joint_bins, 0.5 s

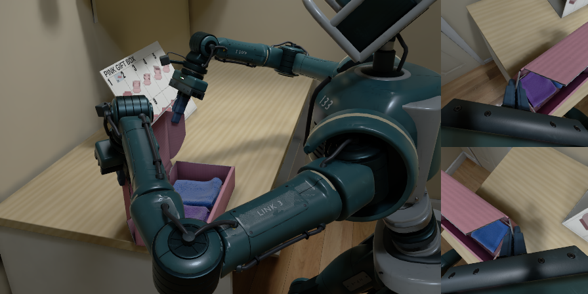R joints 86 43 -70 98 -91 78 1, 534 -128 989, 29 39 -88, 80 -60 0, 2. L joints 80 57 -64 110 85 -78 10, 502 193 985, 38 -34 -86, -67 -75 0, 2. Torso joints 320. Base. Camera 42 874 1441, 31 -84 -44, -94 -33 -2

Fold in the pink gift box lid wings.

138 111 115 102 100 127 183 1 141 90 112 101 86 116 200 0 127 128 128 128
